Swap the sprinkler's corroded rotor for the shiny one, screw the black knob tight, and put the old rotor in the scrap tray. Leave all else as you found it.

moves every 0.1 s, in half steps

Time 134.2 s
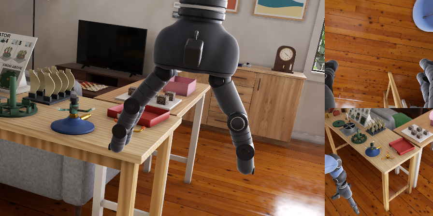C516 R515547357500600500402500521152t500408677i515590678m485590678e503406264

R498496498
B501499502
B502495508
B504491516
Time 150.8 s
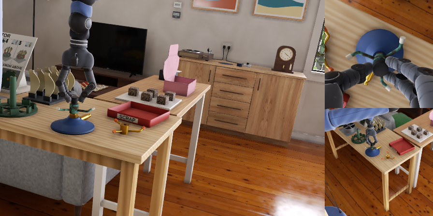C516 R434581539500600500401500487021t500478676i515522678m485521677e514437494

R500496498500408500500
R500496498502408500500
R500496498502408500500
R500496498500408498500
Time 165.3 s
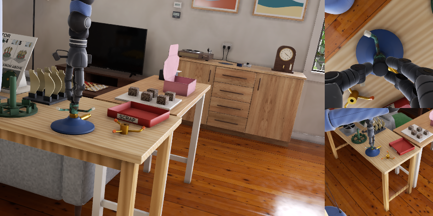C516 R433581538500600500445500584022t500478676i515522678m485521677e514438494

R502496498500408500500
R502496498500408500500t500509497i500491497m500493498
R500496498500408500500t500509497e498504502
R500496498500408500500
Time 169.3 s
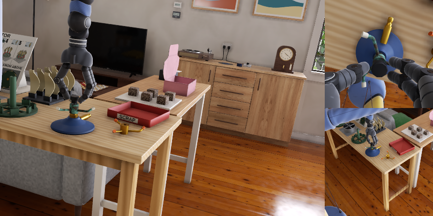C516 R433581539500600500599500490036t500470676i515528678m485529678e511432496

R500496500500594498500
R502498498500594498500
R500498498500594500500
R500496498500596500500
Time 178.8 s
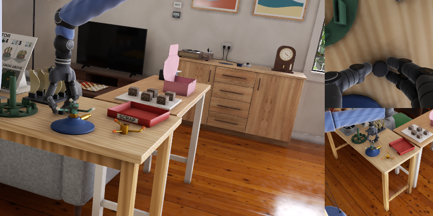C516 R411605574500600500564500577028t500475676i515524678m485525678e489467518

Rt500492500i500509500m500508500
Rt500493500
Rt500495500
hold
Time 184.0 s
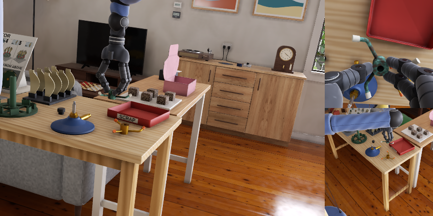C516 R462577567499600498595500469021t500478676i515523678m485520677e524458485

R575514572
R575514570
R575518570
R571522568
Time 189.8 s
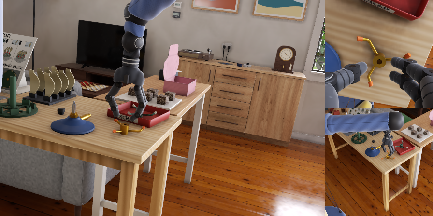C516 R480592538500600500599500484044t500466676i515532678m485532678e536448465

hold
hold
R498496498
hold
R498500498
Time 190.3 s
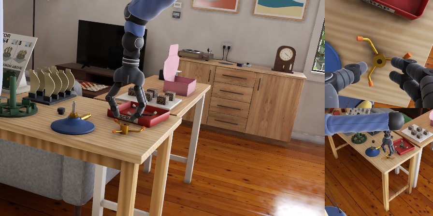C516 R480592538500600500599500484044t500466676i515532678m485532678e536448465

R498500500
hold
R500498498
hold
hold
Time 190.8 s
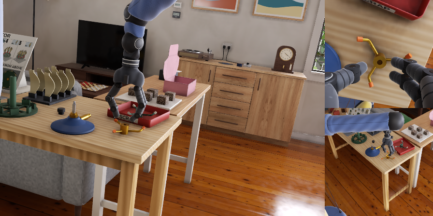C516 R480593539500600500599500484044t500466676i515532678m485532678e536448465

R499516496
R499536496t500504500i500496500m500496500
R500542498t500512500i500488500m500488500
R500536498m500488500
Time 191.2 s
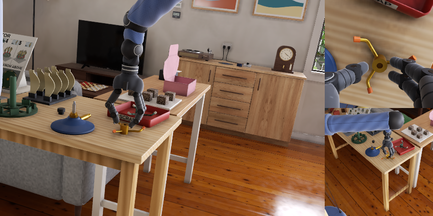C516 R480599539500600500599500484035t500471676i515528678m485528678e534449469

R499518496t500511500i500489500m500489500
Rt500503499i500499499m500498499
Rt500508497i500495498m500496498
R500498498t500513494i500491496m500491496
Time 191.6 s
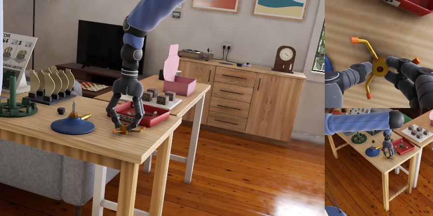C516 R480602538500600500599500484023t500477677i515523678m485522678e533450470

Rt500513494i500489496m500490496
R500496498t500515494i500487496m500488496
Rt500514495
R502494498
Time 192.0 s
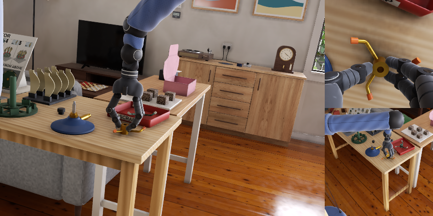C516 R480602538500600500599500484021t500478676i515522678m485521677e533450470

hold
hold
hold
R498476498
R495454497e506500487
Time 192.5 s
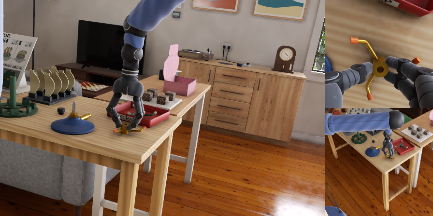C516 R480602538500600500599500484021t500478676i515522678m485520677e534449469

R479438495500498498500e508500487
R459430496e502502498
R435430498500500500500
R419440496
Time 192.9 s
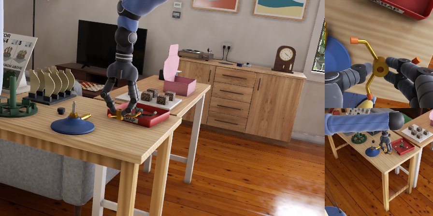C516 R472587538500600500599500485021t500478676i515522678m485520677e535449467

R407448498
R405454498
R402456496
R402460494
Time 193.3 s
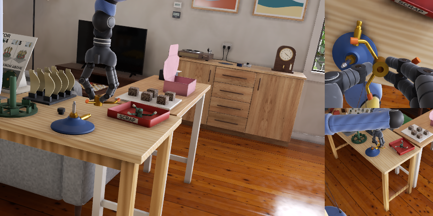C516 R451577538500600501599500485021t500478676i515522678m485520677e530452476

R410470495e464526554
R424480495
R445492496
R467504495
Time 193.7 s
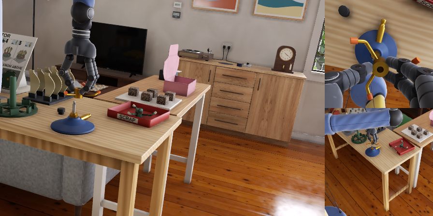C516 R435573538500600500599500485021t500478676i515522678m485520677e523456486

R485504496
hold
R499496496
R499496496
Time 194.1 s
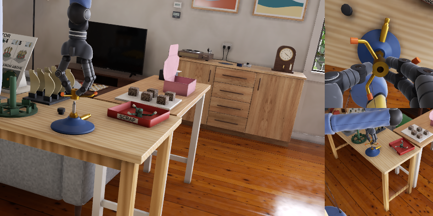C516 R433574538500600500599500485021t500478676i515522678m485520677e522456488

hold
hold
R500496498
R498496500
R498498500
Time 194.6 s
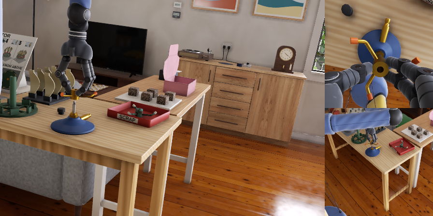C516 R432574538500600500599500485021t500478676i515522678m485520677e521457488

R498502500
R498504498
R500504498
R499506496
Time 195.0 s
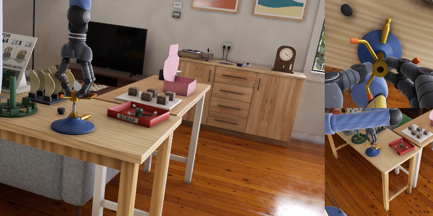C516 R432576539500600500599500485021t500478676i515522678m485520677e521457488

R499506496
R500506498
R500504498
R499504496
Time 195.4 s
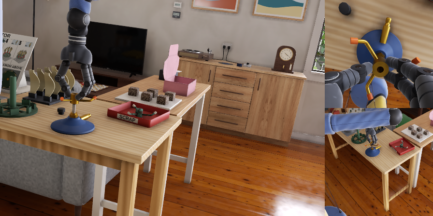C516 R432579538500600500599500485021t500478676i515522678m485520677e521457489

R499506496
R500506498
R500504498m500490497
R499504496
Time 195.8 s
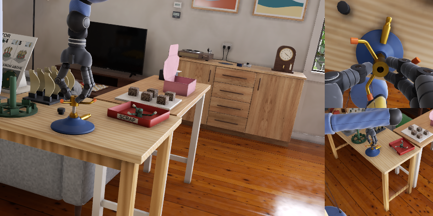C516 R432581538500600500599500485021t500478676i515522678m485520678e520457490

R499506496
R499506496
R499506496
R500506498
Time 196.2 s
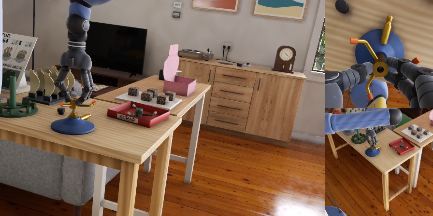C516 R432584538500600500599500485021t500478676i515522678m485521678e520458490

R500506498
R499506496
R499506496
R500504498
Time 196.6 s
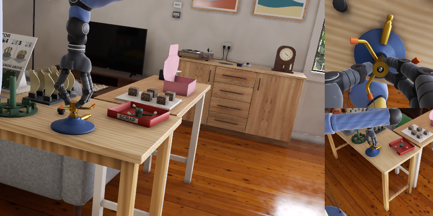C516 R432586538500600500599500485021t500478676i515522678m485521678e519458491

R500504498
R500504498
R500506498
R500504498
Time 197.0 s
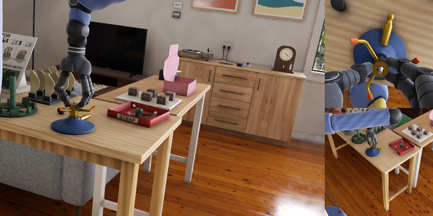C516 R432588538500600500599500485021t500478676i515522678m485520678e519458491

hold
hold
Rt500507498i500493498m500495499
Rt500500501i500499500m500499500
Rt500499500i500502500m500502500
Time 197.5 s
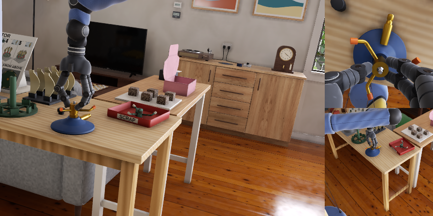C516 R432588538500600500599500485023t500476677i515522678m485521678e518458492

R499498496t500498499i500503500m500503500
Rt500497499i500504500m500504500
Rt500492500i500508500m500509500
Rt500492500i500508500m500509500
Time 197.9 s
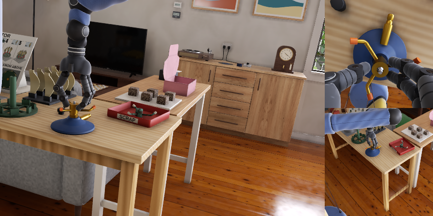C516 R432588538500600500599500485036t500470676i515529678m485528678e519458491

hold
Rt500497500
R499496496
hold
hold
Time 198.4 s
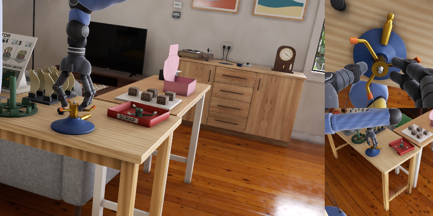C516 R432588538500600500599500485044t500466676i515533678m485533678e519458491

R500478498
R500460498
R498452498
R495454505498498500500
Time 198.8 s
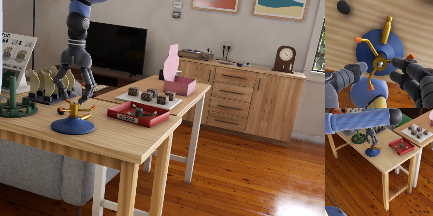C516 R432582538500600500599500485044t500466676i515533678m485533678e520457490

R485466522498492500500
R472482543500488500500
R459492563500482500500
R452500574500478498500
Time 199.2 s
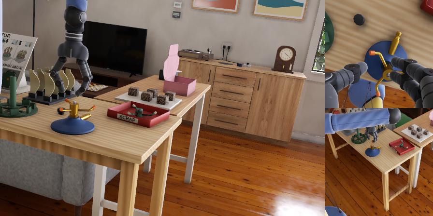C516 R425577550499600499600501496044t500466676i515533678m485533678e515459496

R449506580502476498500
R451514580502474500500e440524557
R452526574502474500500e439520554
R457536565502476500500e439520550
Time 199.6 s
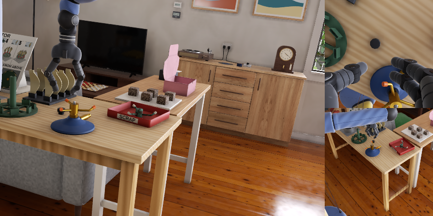C516 R415583568500600499599500516044t500466676i515533678m485533678e501465509

R471550547502478500500
R484558527502482500500
R491550509504488501500
R498534500504494501500
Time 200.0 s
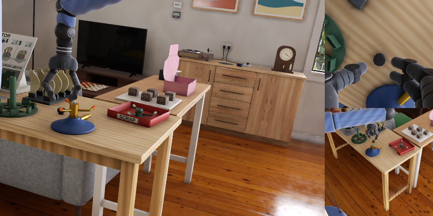C516 R411594574500600499596500527044t500466676i515533678m485533678e493469515

R500514498
R500502498502498500500
hold
hold
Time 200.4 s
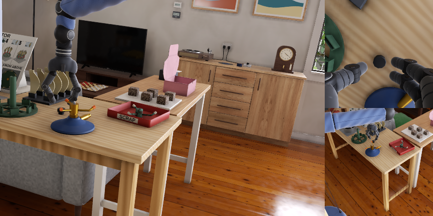C516 R411596574500600500596500529044t500466676i515533678m485533678e492470515

R501518496
R501538494t500503501i500496500m500496500
R499540496t500511501i500488500m500488500
R502532498t500511500i500488500m500488500
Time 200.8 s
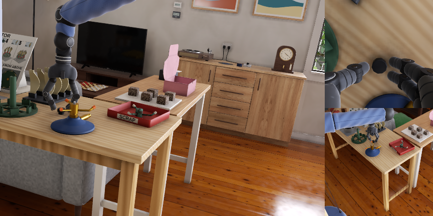C516 R411604574500600499596500528030t500473677i515526678m485526678e491472516

R499518496i500493500m500493500
R499502496t500505499i500497499m500497499
Rt500508497i500495498m500495498
Rt500512496i500491497m500492497
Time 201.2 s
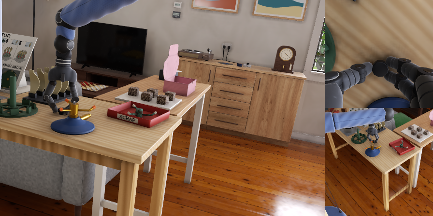C516 R411605574500600500596500528022t500477676i515522678m485521678e490472516

R500494498t500511496
R500478498t500509497i500492498m500493498
R499456496500496500500t500508497
R503432491500490500500
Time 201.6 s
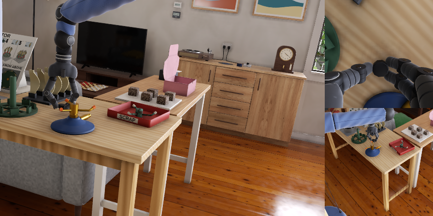C516 R411601573500600500595500530021t500478676i515522678m485521678e492471515

R508414485500482500500
R518408469500478500500
R527414453500474500500t500510497i500491497m500492498
R537432436498472500500t500512496i500490496m500491497
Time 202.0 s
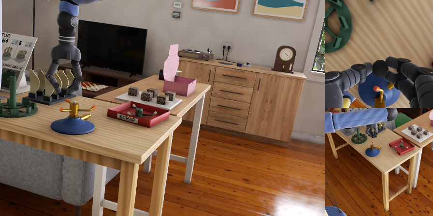C516 R416581566500600501588500547021t500478676i515522678m485521678e501465509

R545450423498472500500i500489496
R552466413498470498500
R554478411498472498500
R548490416498476500500
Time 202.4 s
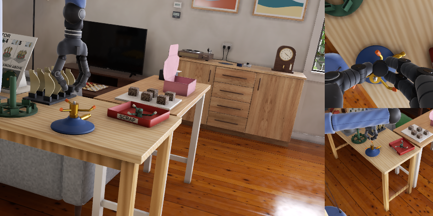C516 R427574547500600501576500565021t500478676i515521678m485521677e514459496

R543500425498480500500e549484448
R531510447498486500500e529494465
R518516469498492500500
R508512487498496500500
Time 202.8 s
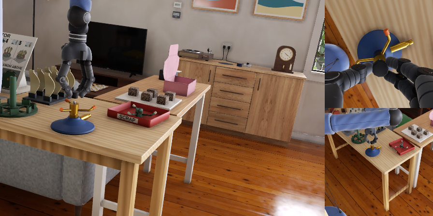C516 R433577537500600500569500572021t500478676i515521678m485521677e521457488

R501502494
hold
Rt500508497i500493498m500494498
hold
R498498498
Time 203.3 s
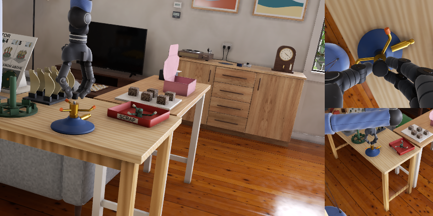C516 R433577537500600500569501572021t500478676i515522678m485521678e522457488

hold
R498502498502500498500
R498504498
R498506498
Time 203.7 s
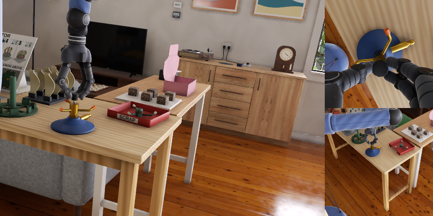C516 R433579538501600500569500572021t500478676i515522678m485521678e521457489

R499506496
R499506496
R500504498
R500502498
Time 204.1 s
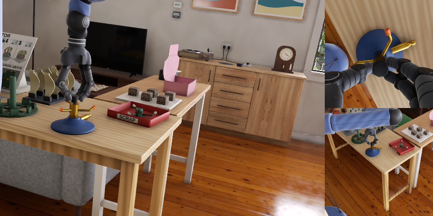C516 R432581538501600500569500572021t500478676i515522678m485521678e520457489

hold
Rt500509497i500492497
Rt500508497
hold
R499498496i500493498
R499500496
R500502498
R500496498t500510497i500491497m500492498
hold
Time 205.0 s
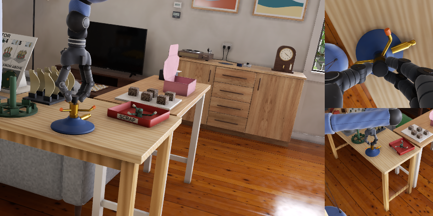C516 R433581538501600500569499572021t500478676i515522678m485521678e520457489

hold
hold
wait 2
R498498498500540502500t500508497i500493498m500494498
R496498501500582502500
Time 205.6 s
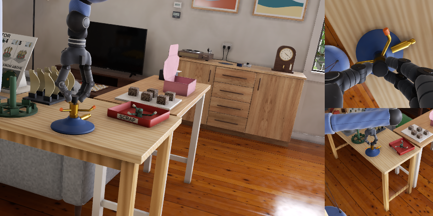C516 R432581538500600500578500563021t500478676i515521678m485521678e520457489

R498498500500594502500t500510497i500492498m500493498
R498498502500594500500t500511496i500491497m500492497
R498498502500594500500t500513496i500490497m500491497
R498500502500592500500
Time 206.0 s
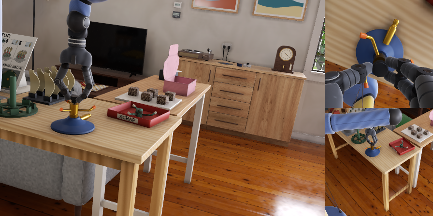C516 R432581538500600500600500505021t500478676i515521678m485521678e520457490

R500498502500592500500e502504500
R502498502500592500500
R502500502500592500500
R504500501500592500500
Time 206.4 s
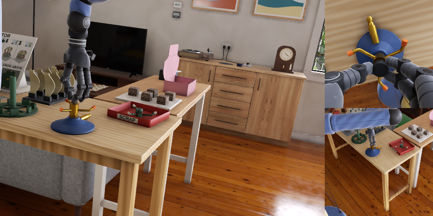C516 R432581539500600500573500432020t500478676i515521678m485521678e520457490

R504498501500592500500
R504498501500592500500
R506500499500592500500e505506495
R506500499500592500500
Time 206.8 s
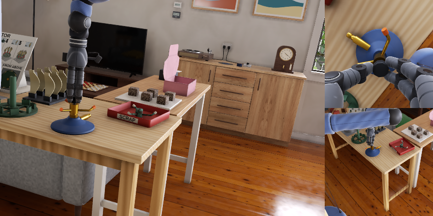C516 R433581539499600499520500402020t500479676i515522678m485521678e520457489

R506498497500594500500
R506500497500592498500
R505500495500590498500
R505498495500592500500
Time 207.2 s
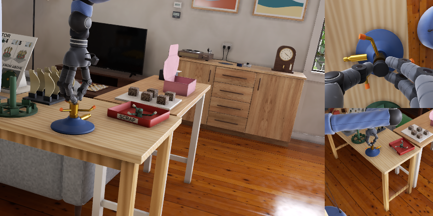C516 R433581539499600500443499418020t500479676i515522678m485521678e521457489

R505500493500592500500e505504495
R505500493500592500500
R503500493500590500500
R503500491498592498500
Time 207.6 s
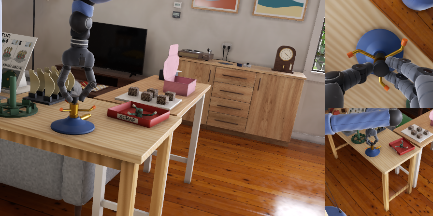C516 R434581539499600500403499475020t500479676i515522678m485521678e522457488

R501500492498592498500
R501500492500592500500
R499500492500592500500
R499500492498592500500
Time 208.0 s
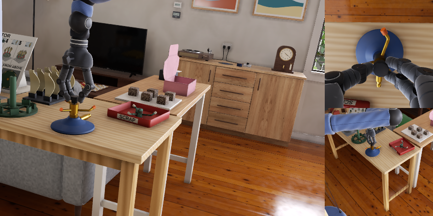C516 R434581538499600500410499544020t500479676i515522678m485521678e521457488

R499500494498592500500
R497500494500592500500
R497500494500592500500
R497500494498592500500t500507498i500492498m500493498
